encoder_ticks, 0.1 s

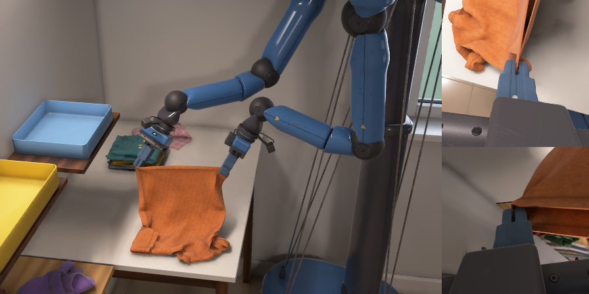R joints -22 27 64 3 -53 143, 680 39 194, 56 27 -78, -75 58 -33, 2. L joints -31 -14 117 -22 -81 16, 420 107 195, 50 12 -86, -18 -95 -24, 3. Torso joints 826. Base. Camera 602 1695 1232, -9 -85 -51, -99 10 0
1796,2350,2779,2082,1450,3677,2,1697,1888,3383,1803,1131,2227,3,826,0,0,2048

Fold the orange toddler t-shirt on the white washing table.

1800,2348,2778,2087,1451,3672,1,1692,1890,3377,1804,1130,2233,1,826,0,0,2048
